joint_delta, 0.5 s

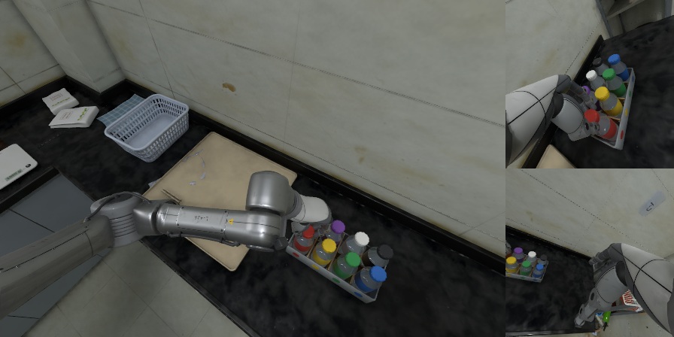R joints 81 56 -44 100 -113 96 -126, 631 -152 1206, 0 0 -100, 100 0 0, 104, tips 9 -10 133, 25 112 135, 7 113 135, -11 113 131. L joints 36 37 -36 104 38 -71 26, 689 176 892, 1 -3 -100, -91 42 -2, 25, tips 15 -27 134, 25 -67 135, 7 -71 135, -11 -47 60. Torso joints 746. Base. Camera 451 71 1470, 33 50 -80, 81 -58 -3

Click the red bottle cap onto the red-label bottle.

R500498499496499499498500 L493495495486493515494485t500473491i499510497m500515494r500501500 B500500500
